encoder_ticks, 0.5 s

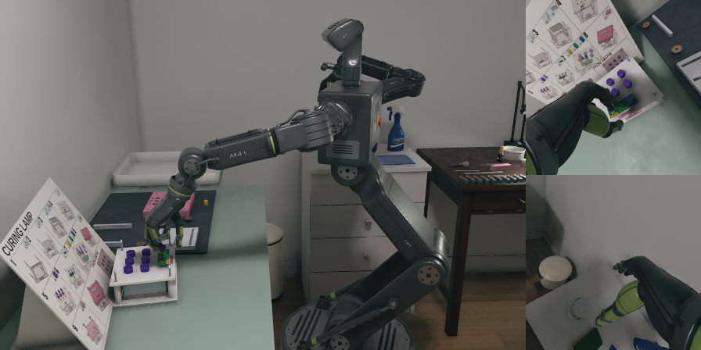R joints 85 130 -63 125 82 -77 39, 219 -566 258, 2 -1 -100, 74 -67 2, 96, tips 15 -12 123, 21 106 124, 4 106 125, -13 107 122, -28 104 102. L joints 40 101 -57 73 102 -51 4, 331 696 112, -15 -9 -98, -86 -49 18, 26, tips 15 -26 125, 24 -67 126, 7 -67 126, -10 -40 66, -22 -39 59. Torso joints 379. Base. Camera -274 1687 661, 32 -89 -31, -94 -33 -2
3014,3524,1328,3468,2983,1176,2496,96,15,-12,123,21,106,124,4,106,125,-13,107,122,-28,104,102,2508,3199,1403,2883,3204,1467,2091,26,15,-26,125,24,-67,126,7,-67,126,-10,-40,66,-22,-39,59,379,0,0,2048

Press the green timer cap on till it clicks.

3016,3528,1325,3465,2985,1179,2491,96,15,-12,123,21,106,124,4,106,125,-13,107,122,-28,104,102,2511,3229,1366,2941,3188,1573,2133,23,15,-28,125,24,-67,126,7,-65,126,-10,-40,65,-22,-39,60,379,0,0,2047
